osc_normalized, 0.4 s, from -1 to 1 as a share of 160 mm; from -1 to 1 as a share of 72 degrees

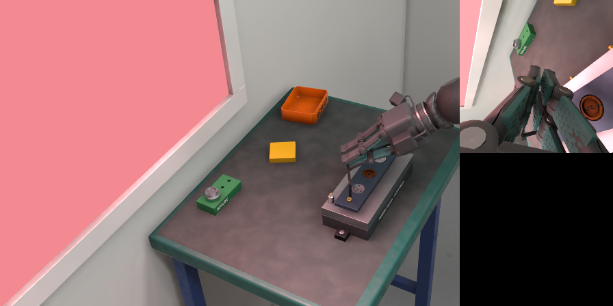R 725 25 920, 65 57 -50, -38 -33 -87, 4. Camera 120 808 1746, 61 -48 -62, -69 -71 -13

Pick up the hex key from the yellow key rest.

[0.005, 0.000, -0.034, 0.000, 0.000, 0.000, 1.00]
